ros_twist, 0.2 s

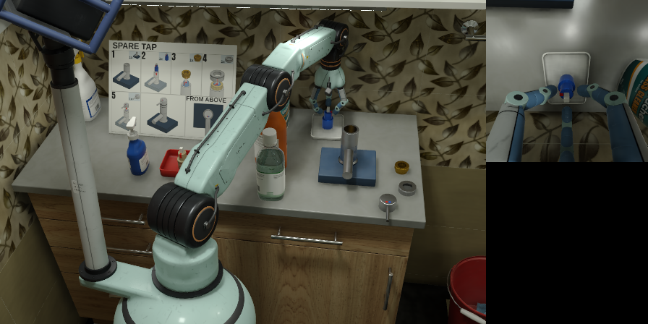R 645 -180 82, 0 1 -100, 35 94 1, 38, tips 0 -26 147, 23 14 147, -24 13 147. Camera -781 -447 1069, 72 28 -64, 32 -94 -6

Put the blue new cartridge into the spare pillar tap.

twist: {linear: {x: 0.001, y: 0.002, z: -0.059}, angular: {x: 0.00, y: 0.00, z: 0.00}}
gripper: {position: 0.018}
thumb: {thumb_x: 0.000, thumb_y: 0.060, thumb_z: 0.000}
index: {index_x: -0.054, index_y: -0.029, index_z: -0.001}
middle: {middle_x: 0.055, middle_y: -0.029, middle_z: 0.000}
